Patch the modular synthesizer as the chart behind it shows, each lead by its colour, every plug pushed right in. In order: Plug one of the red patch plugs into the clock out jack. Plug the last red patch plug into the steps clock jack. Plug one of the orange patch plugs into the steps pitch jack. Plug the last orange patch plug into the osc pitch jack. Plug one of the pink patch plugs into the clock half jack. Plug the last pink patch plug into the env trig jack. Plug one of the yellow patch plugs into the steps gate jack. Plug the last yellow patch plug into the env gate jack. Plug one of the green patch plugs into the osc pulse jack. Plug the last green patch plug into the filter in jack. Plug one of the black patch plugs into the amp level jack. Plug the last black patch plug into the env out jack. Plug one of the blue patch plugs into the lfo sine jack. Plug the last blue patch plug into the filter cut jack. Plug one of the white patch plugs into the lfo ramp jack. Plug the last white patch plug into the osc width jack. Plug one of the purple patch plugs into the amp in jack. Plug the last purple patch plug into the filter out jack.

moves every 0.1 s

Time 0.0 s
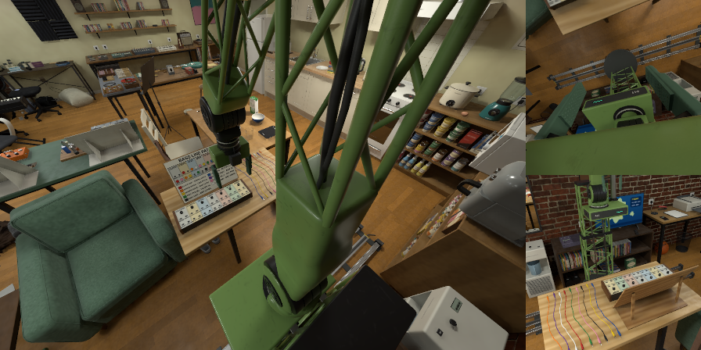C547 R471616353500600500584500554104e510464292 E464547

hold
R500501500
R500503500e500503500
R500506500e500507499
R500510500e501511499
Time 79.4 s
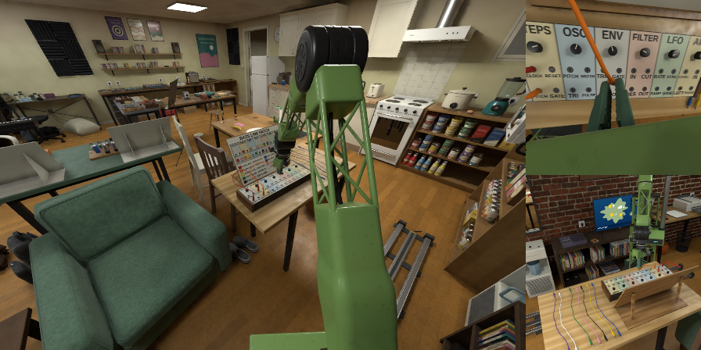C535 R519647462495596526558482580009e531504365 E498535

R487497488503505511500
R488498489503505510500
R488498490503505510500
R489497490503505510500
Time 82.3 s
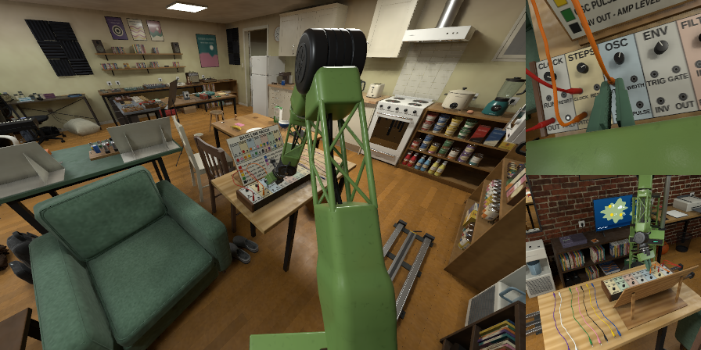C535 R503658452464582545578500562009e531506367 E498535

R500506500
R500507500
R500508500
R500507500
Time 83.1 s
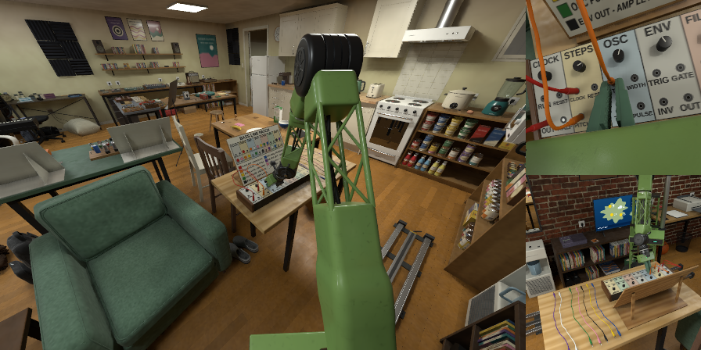C535 R503661453463581545578500562009e531507369 E498535

hold
hold
R500500500499500499500
hold
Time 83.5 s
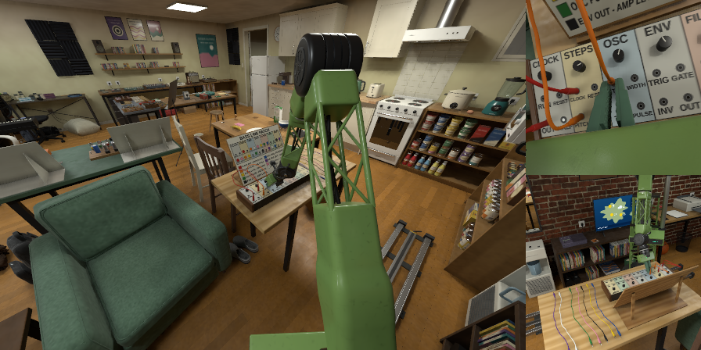C535 R503660452464582545578500562009e531507369 E498535

hold
hold
R500500500500500500510
R500500500500500500509
hold
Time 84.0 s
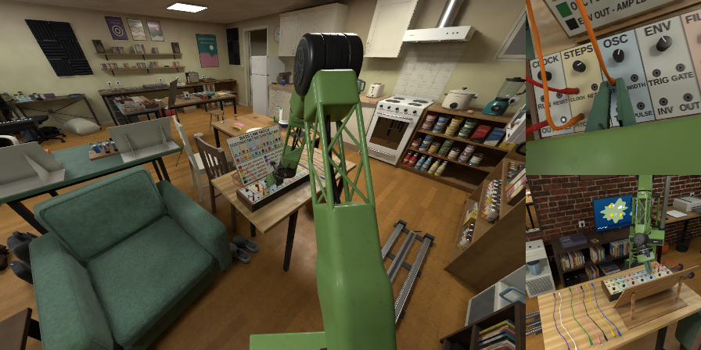C535 R503661452464582545578500562012e531507369 E498535

hold
hold
R501496498
R504490494
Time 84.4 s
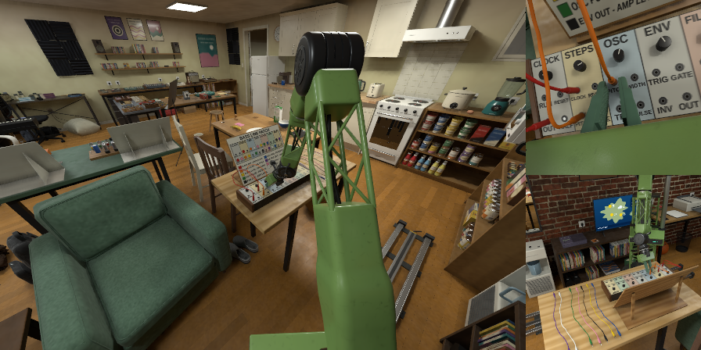C535 R503659452464582545578500562018e531507368 E498535

R511480487
R516472480
R521465473499500500500
R523464471
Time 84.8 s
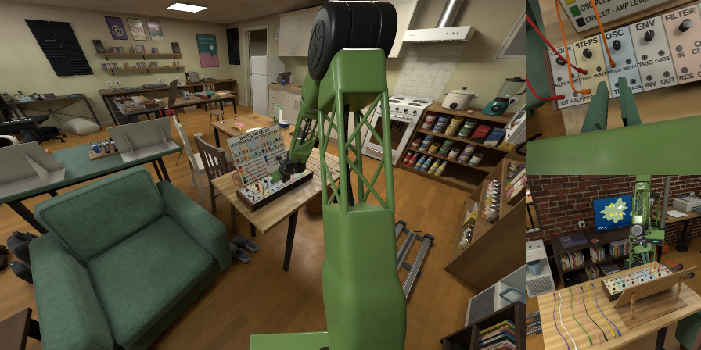C535 R511646442464582545578501562018e536497356 E498535

R520471478497500498500
R513479488495500496500
R509485494495499496500
R510485493495499496500
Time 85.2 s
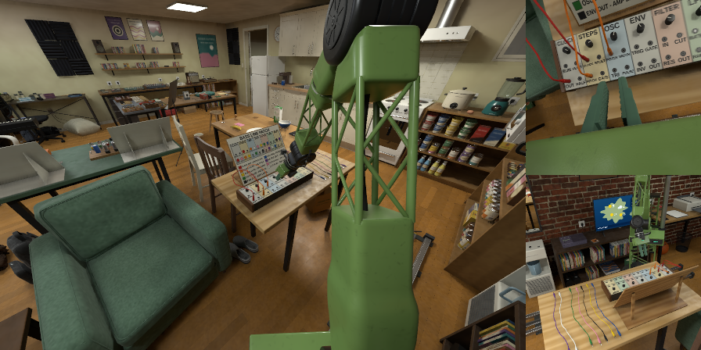C535 R516637437468586539578501563018e539490344 E498535

R509486494495499496500
R506487497495499495500
R505490500494499495500
R504492500494500495500
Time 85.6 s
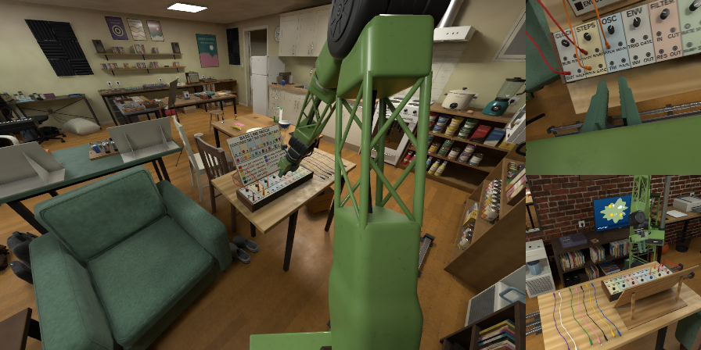C535 R519632435472590533577501564018e539487339 E498535

R505491500494500495500
R505490500494499494500
R505490501494499494500
R504490500494499495500
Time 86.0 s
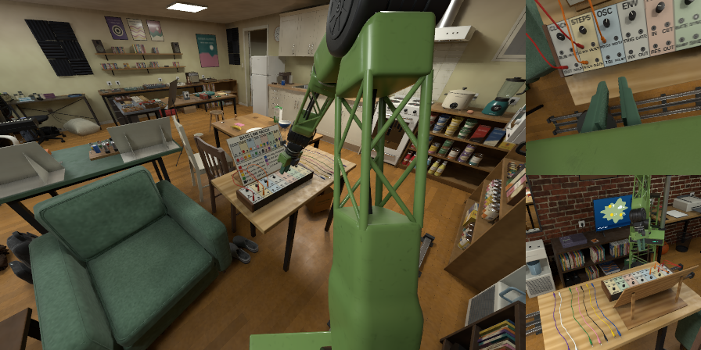C535 R521627436481595523577500564018e538487338 E498535

R504492500495499496500
hold
R500500500499500499500
R500500500
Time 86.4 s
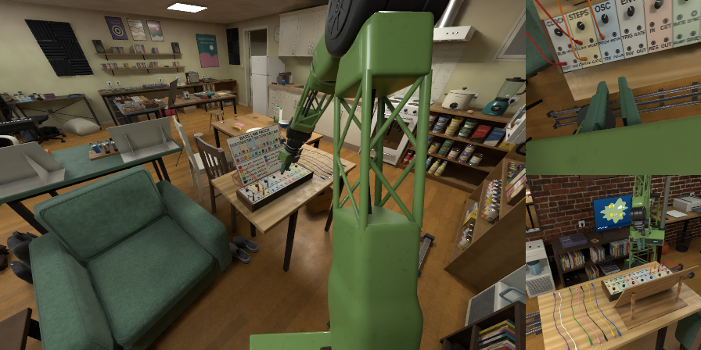C535 R522626436483597520576500565018e538487338 E498535

hold
B501499500
B505494502
B512486504
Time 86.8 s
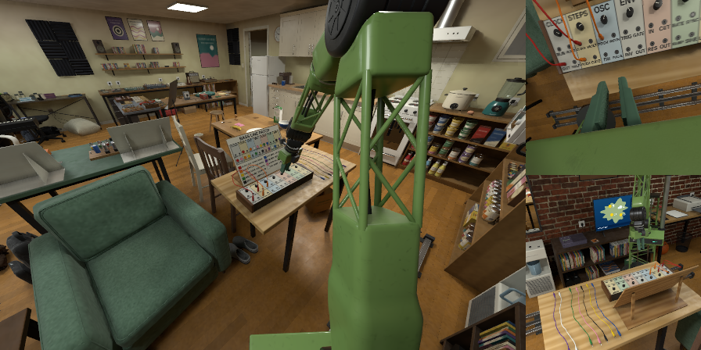C535 R522626436483597520576500565018e537487338 E498535

B519477506
B524470508
B528464509
B532458511
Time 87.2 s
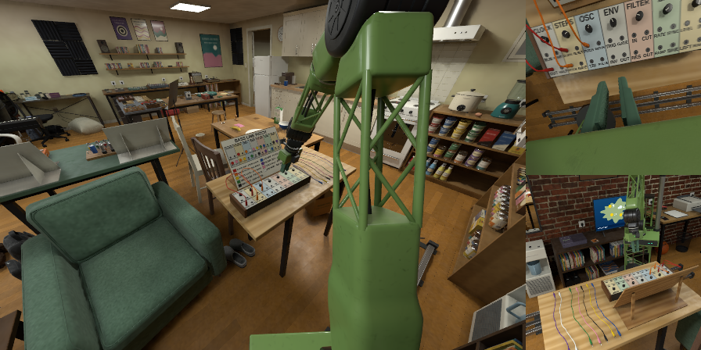C535 R522626436483597520576500565018e536487336 E498535

B536453512
B539449513
B540446514
B540445514
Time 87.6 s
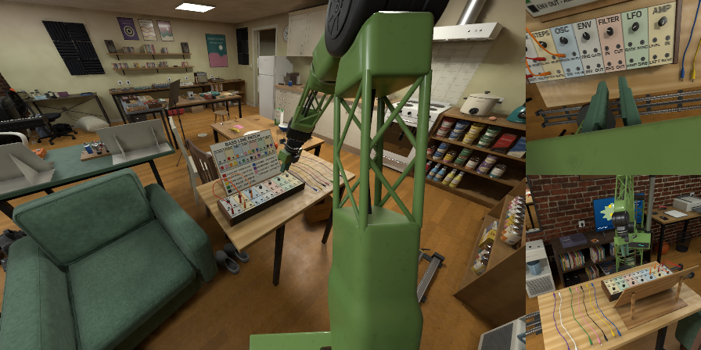C535 R522626436483597520576500565018e538487338 E498535

B539446514
B536447514
B534449513
B531453512
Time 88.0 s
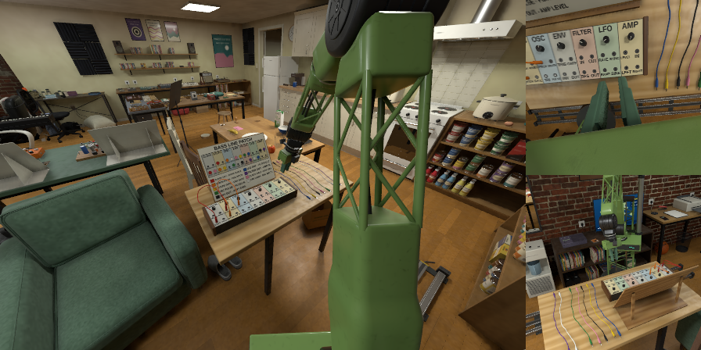C535 R522626436483597520576500565018e535487336 E498535

B527458510
B523464509
B518471507
B513479505
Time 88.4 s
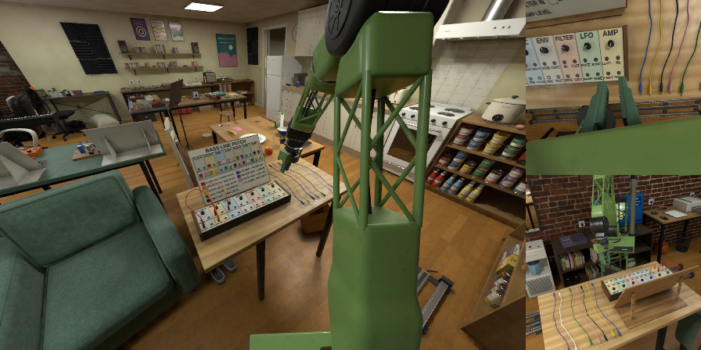C535 R522626436483597520576500565018e537487337 E498535

B507488503
hold
hold
hold
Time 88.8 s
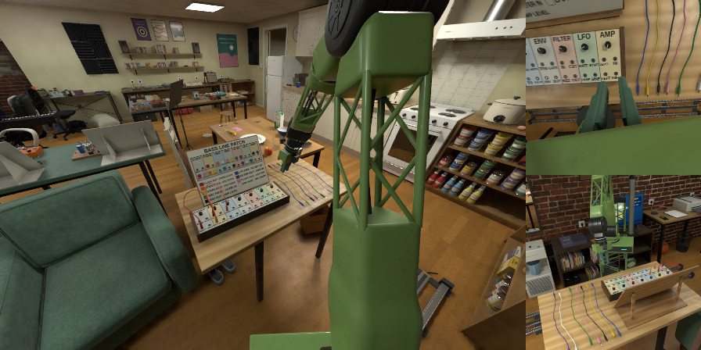C535 R522626436483597520576500565018e538487338 E498535

hold
hold
R504504501497500498504
R509509503494501496500
R517517506489502492500
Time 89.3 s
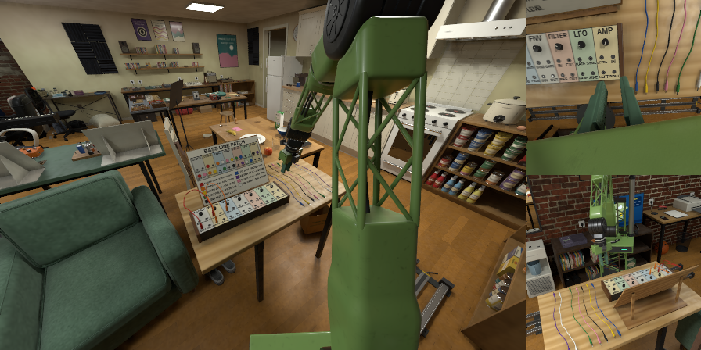C535 R524628436486598516577501564022e538488341 E498535

R525523506485502488500
R531529509481503485500
R535530509478503483500
R536531510477503483500
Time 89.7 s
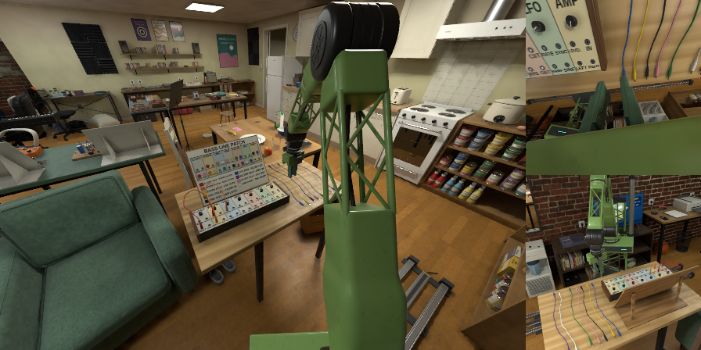C535 R535637439503600493579502561022e537500360 E498535

R536530510477503483500
R535528510478503482500
R534527510478503483500
R531524508480503484500
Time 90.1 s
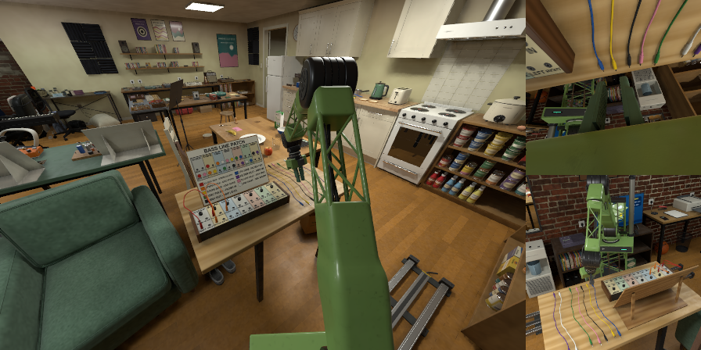C535 R552651444528586457583502556022e538521384 E498535

R528522508482503485500
R520516506486502489500
R513511504491501493500
R507504501495500496500
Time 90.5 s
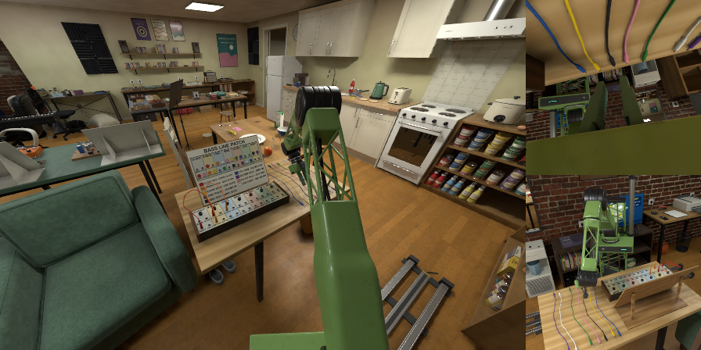C535 R561658446538570439585500553022e539537398 E498535

hold
hold
hold
hold
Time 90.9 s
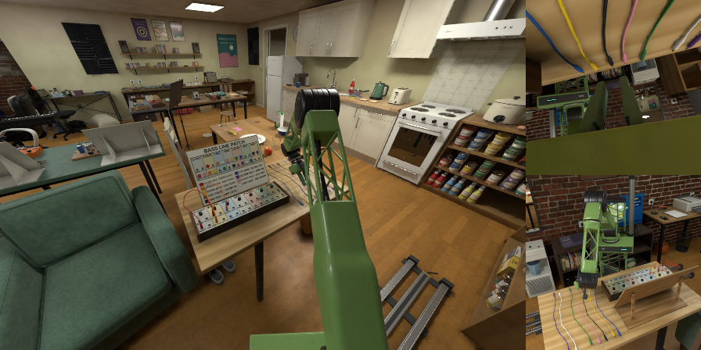C535 R562658446539568438584500554022e539539399 E498535

R507504496499500499500
R515508491497500498500
R526516485494500497500
R531522480493500495500
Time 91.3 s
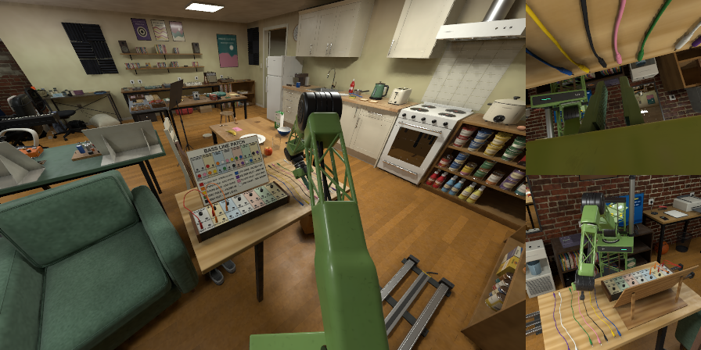C535 R570663441542563434584500554022e542541401 E498535

R527525483494500496500
R516523490496500498500
R507517496498500499500
R502511499
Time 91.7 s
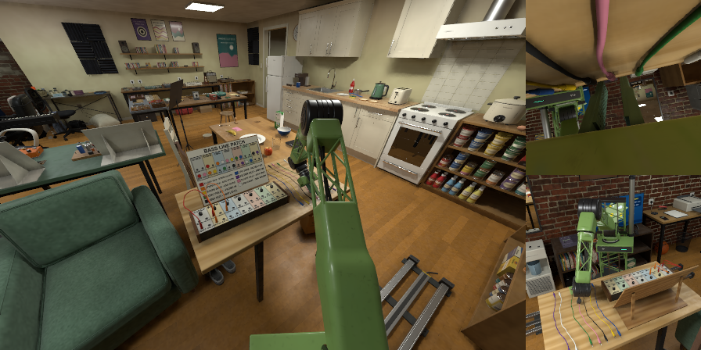C535 R576672437543558431585500553022e546548405 E498535

R500505500
hold
hold
hold
R499501501500500499496
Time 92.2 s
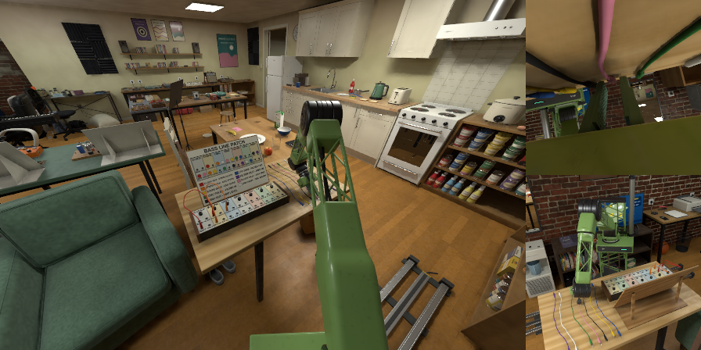C535 R576673437544558431585500553022e546549406 E498535

R499503501500500499478
R499503501
hold
hold
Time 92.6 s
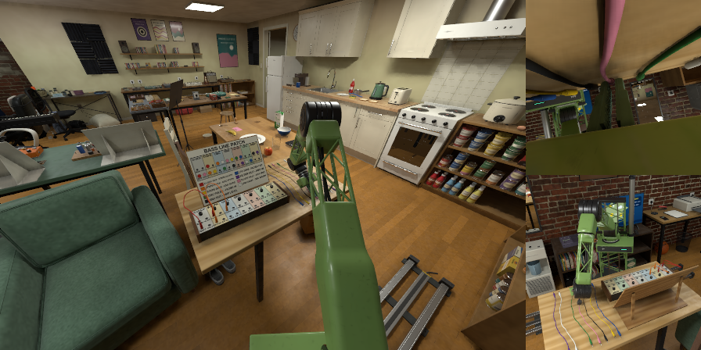C535 R576674438544557431585499553009e546550406 E498535

hold
hold
R500496500
R500490500
R498481502501500501500
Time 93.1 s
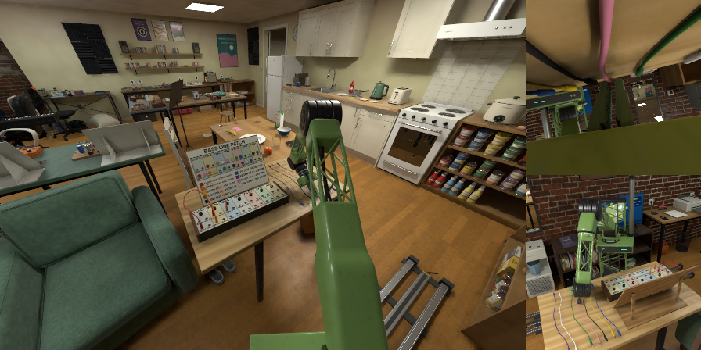C535 R576672438544557431585500553009e546548405 E498535

R496473507502500501500
R489466519506499503500
R482462532511498505500
R476458541514498506500
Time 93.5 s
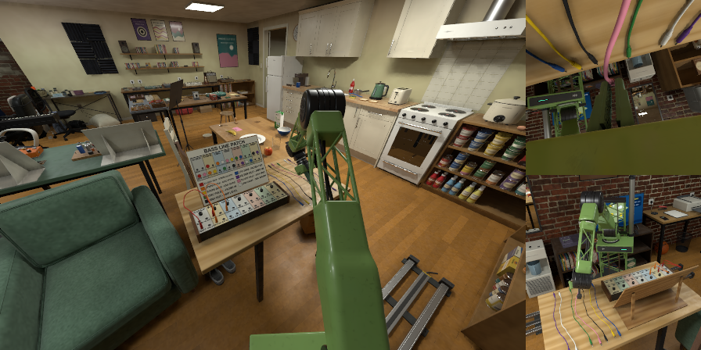C535 R571658446542566437584498554009e543539399 E498535

R473457547516498507500
R472457550518498508500
R471455551519498508500
R470456552519497507500
